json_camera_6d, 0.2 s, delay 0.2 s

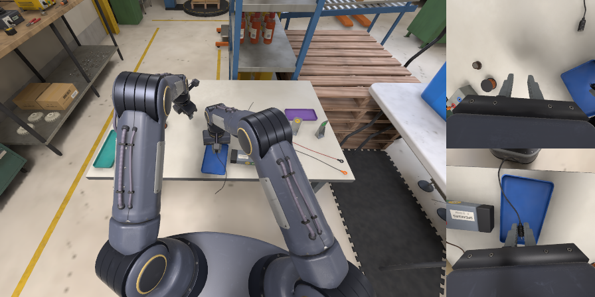R -30 9 844, -3 59 81, -99 7 -9, 13. L -165 -161 865, 0 28 96, 73 66 -19, 30. Camera 737, 0 -60 -80
{"right": {"position": [-0.030, 0.009, 0.844], "rotation": [0.113, 0.802, -0.586, -0.993, 0.074, -0.091], "gripper": 0.013}, "left": {"position": [-0.165, -0.161, 0.865], "rotation": [0.689, -0.694, 0.209, 0.725, 0.661, -0.193], "gripper": 0.030}}

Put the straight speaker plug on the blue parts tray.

{"right": {"position": [-0.034, 0.012, 0.878], "rotation": [0.108, 0.799, -0.591, -0.994, 0.085, -0.067], "gripper": 0.000}, "left": {"position": [-0.220, -0.158, 0.855], "rotation": [0.691, -0.697, 0.191, 0.723, 0.671, -0.164], "gripper": 0.030}}
